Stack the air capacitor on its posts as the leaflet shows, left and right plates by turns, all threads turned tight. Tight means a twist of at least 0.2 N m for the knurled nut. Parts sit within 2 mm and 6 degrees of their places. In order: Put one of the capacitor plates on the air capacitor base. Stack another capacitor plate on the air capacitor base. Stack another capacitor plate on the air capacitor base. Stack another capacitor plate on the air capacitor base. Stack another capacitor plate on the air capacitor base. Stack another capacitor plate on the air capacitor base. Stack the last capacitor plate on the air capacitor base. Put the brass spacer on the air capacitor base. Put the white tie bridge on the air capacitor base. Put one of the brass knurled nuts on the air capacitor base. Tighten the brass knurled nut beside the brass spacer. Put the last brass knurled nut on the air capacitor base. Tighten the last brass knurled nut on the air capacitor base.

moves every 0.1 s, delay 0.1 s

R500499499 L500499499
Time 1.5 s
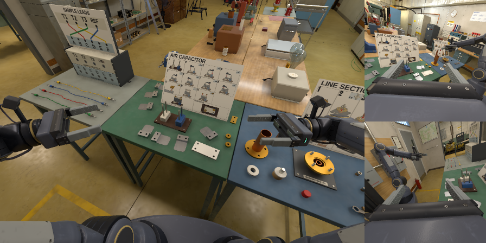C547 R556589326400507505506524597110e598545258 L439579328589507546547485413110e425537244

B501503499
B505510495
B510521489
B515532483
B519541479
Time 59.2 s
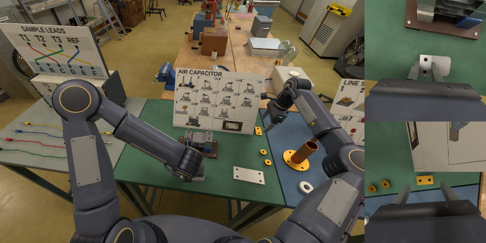C547 R602644378483598503519500598080e615597298 L506655320502595531600500493029e440559319

L499460514500501500500e479488482
L500449523500502500500e476489480
L500443532500503500500e478491481
L500445537500503500500e485495487
L500451543500503500500e492501497
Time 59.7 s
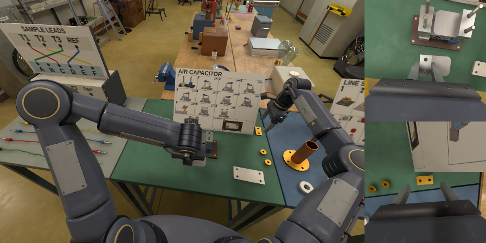C547 R602644378483598503519500598080e615597298 L506635329503595530600500490029e431553310

L501460547501503500500e498505506
L500476545501502500500
L500491539501502500500
L500506524
L500514509
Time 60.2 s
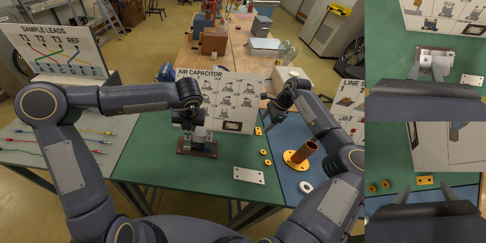C547 R602644378483598503519500598080e615597298 L507618352504595530599500486029e429556312

L499511501
hold
hold
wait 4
L499500499
L500501499
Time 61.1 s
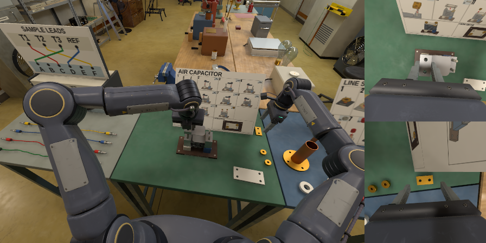C547 R602644378483598503519500598080e615597298 L507622355504595530599500485029e430557314

L500503500
L500505499
L499505499
L499504499
L499502499
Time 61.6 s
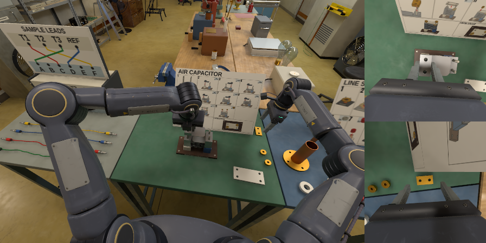C547 R602644378483598503519500598080e615597298 L507624355504595530599500485029e430558315

L499501499
hold
hold
R499504499 L499507499
R498510499 L499514499
R497518498 L499517499
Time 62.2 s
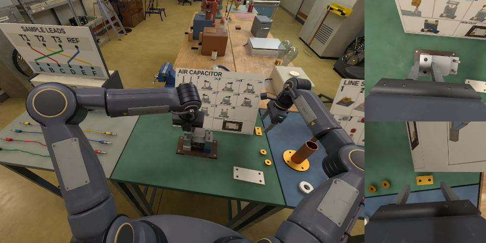C547 R602645378483598504519500598080e616598298 L507627355504595530599500485029e430559316

R496521498 L500515499
R496520499 L499509499
R497515499 L499504499
R497510499
R498507499500500500464 L499500499500500500515
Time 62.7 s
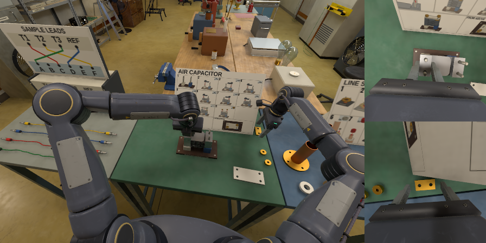C547 R601655377483598503519500598080e617602297 L507633355504595530599500485029e430560317

L499499499
hold
hold
hold
R499499499
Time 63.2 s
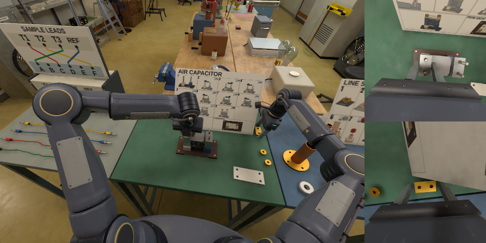C547 R600656378483598503519500598059e617603297 L507633355504595530599500485044e430560317

hold
hold
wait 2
R502493496 L498492499e498502500
R505486491 L495483498
R502478480 L484475495
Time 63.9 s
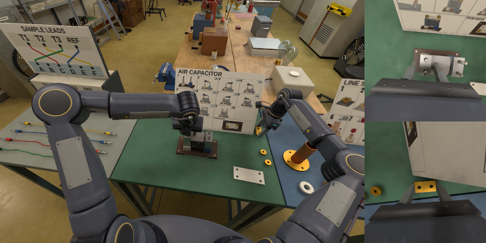C547 R601655377483598503519500598056e617602297 L506631355504595530599500485044e430560317

R495474470500499500500 L471472492500500499500
R483473463e515484473 L457477488
R470475462e512485475 L448486486500501499500
R460477465499499500500 L446494486500500499500
R455478471 L451499487500500499500e472490452
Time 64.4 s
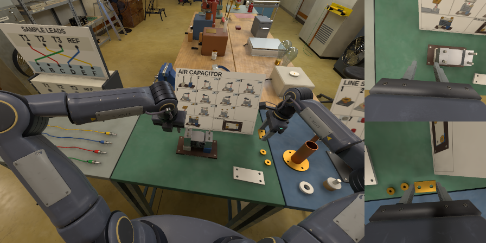C547 R591642359483599503518500598056e625593283 L485620349506595531599498485044e413551295

R449479481 L465502490
R444479488500499501500 L476504493
R441479493 L489502497
R441479495
R439479496500499500500e476489526
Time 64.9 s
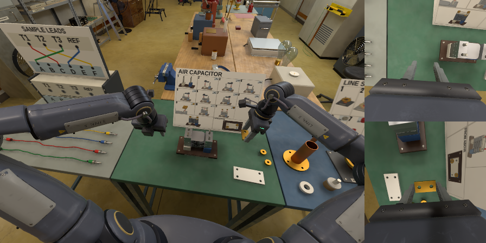C547 R567632353483599503517500599056e621586286 L475621346507595530599498485044e408549284

R440479496 L499500499
R440480496500499501500
R444481496500499501500
R454487496
R465493497
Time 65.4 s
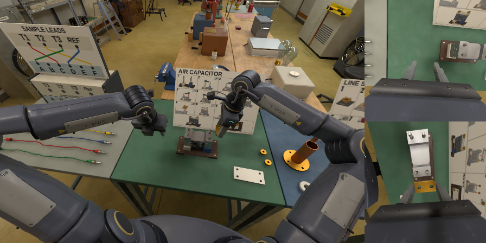C547 R535622351483599502515501599056e604578301 L475621346506595530599498485044e409549284

R481500498
R492504499
hold
R501500499500499500500
hold
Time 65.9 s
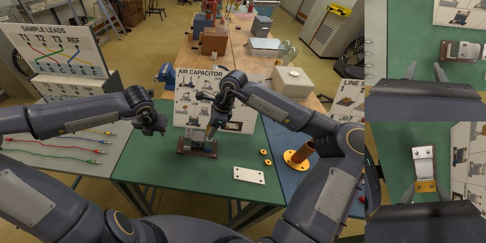C547 R529623351483598502515501599056e601578303 L475621346506595530599498485044e409549284

R500499499
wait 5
R502500498
L501499499
hold
hold
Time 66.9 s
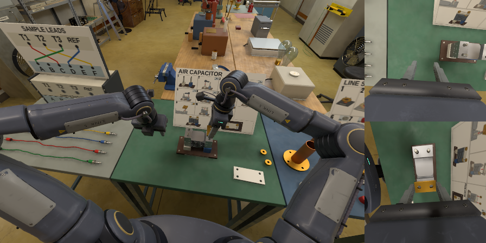C547 R530623351483598502514501599056e601578303 L475621346506595530599498485044e409549284

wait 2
R500500499
R500503499
R500505499
R500505499e501506503
R500504499
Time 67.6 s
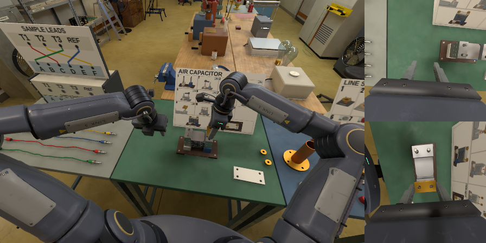C547 R530625351483598502514501599056e602579303 L475621346506595530599498485044e409549284

hold
hold
hold
R500505499
R500510499
R500513499
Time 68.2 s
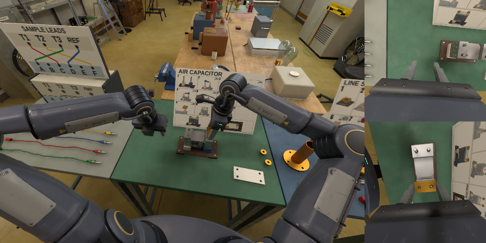C547 R530627351483598502514501599056e602581304 L475621346506595530599498485044e409549284

R500511499
R500507499 L500499498500500499500
R500503499500500500514
L499499499500500500500
hold
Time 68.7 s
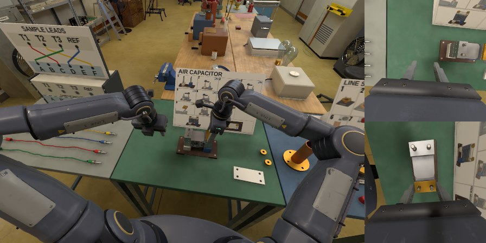C547 R530631351483598502515501599056e603583304 L475621346507595530599497485044e408549284

hold
hold
hold
R501492499501499500500 L508501495500504500536
R505486498501497500500 L518502491500509500500
R516485497500488499500 L534504484500517500500
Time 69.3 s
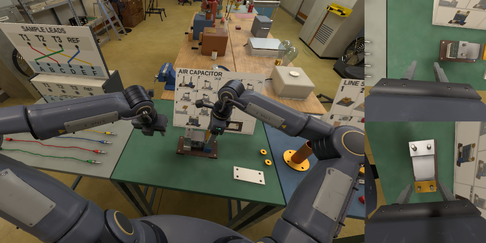C547 R530630351483598502513500599070e603581303 L477622345508595530598498481044e409550286

R528491496500478498500 L547505478501524500500
R541501495500467497500 L556506474501528500500
R550510493501460496479e522518489 L560507472501530500500e521516546
R553515493501457496500e523515485 L560507472500530500500e528518548
R555516493502455496500e522506479 L561508472500531500500e535519548
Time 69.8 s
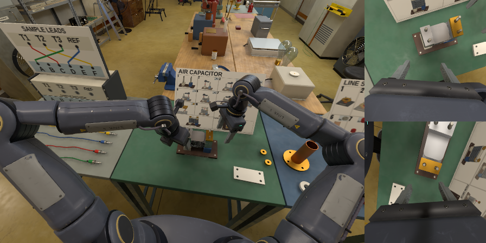C547 R546629349487599496471500596070e610585299 L500625336519595525583499445080e414554301

R555515493503455496500e521504476 L560510474501531500500e542520545
R555515494503455496500e520500473 L560512477501531499500e547523543
R553515494503456497500e519502473 L559514482500530499500e549526538
R553515495504456498500 L560517485500531499500e554530535
R549514495504459499500 L559520489501531499500e555534530
